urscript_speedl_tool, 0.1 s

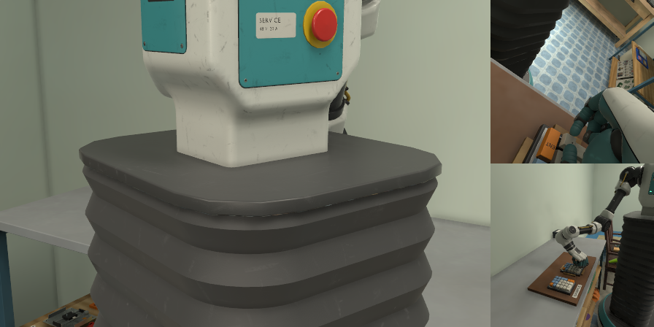R -56 433 1221, 0 100 0, -57 0 -82, 4, tips 17 32 107, 18 58 108, 7 43 72, -10 40 64, -22 40 58. Base. Camera 485, 0 22 97, 100 1 0

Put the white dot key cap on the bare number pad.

speedl(in_tool([0.001, -0.001, 0.023, 0.00, 0.00, 0.00]), a=5)
rq_move(249)
set_thumb([0.000, 0.000, 0.000])
set_index([0.000, 0.000, 0.000])
set_middle([0.000, 0.000, 0.000])
set_ring([0.000, 0.000, 0.000])
set_little([0.000, 0.000, 0.000])
set_base([0.000, 0.000, 0.00])
